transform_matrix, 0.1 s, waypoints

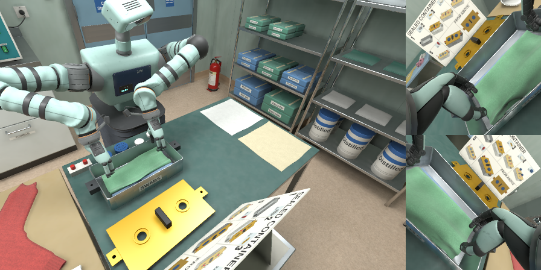R 467 -289 919, -15 1 -99, 99 0 -15, 34, tips 13 16 104, 18 63 105, 3 63 105. L 466 -92 919, -15 0 -99, -99 -1 15, 34, tips 13 -16 105, 18 -63 105, 4 -63 105. Base. Camera 1041 -382 1517, -55 52 -65, 65 76 6
right matrix: -0.003 0.989 -0.149 0.467 1.000 0.004 0.006 -0.289 0.006 -0.149 -0.989 0.919; gripper: 0.034; thumb: 0.013 0.016 0.104; index: 0.018 0.063 0.105; middle: 0.003 0.063 0.105
left matrix: 0.008 -0.988 -0.154 0.466 -1.000 -0.008 -0.003 -0.092 0.002 0.154 -0.988 0.919; gripper: 0.034; thumb: 0.013 -0.016 0.105; index: 0.018 -0.063 0.105; middle: 0.004 -0.063 0.105
base: 0.000 0.000 0.000

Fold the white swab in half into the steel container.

right matrix: -0.003 0.995 -0.101 0.470 1.000 0.003 0.002 -0.289 0.003 -0.101 -0.995 0.952; gripper: 0.035; thumb: 0.012 0.016 0.105; index: 0.018 0.062 0.105
left matrix: 0.007 -0.998 -0.070 0.469 -1.000 -0.007 -0.004 -0.092 0.004 0.070 -0.998 0.954; gripper: 0.035; middle: 0.003 -0.062 0.106
base: 0.001 0.001 0.000
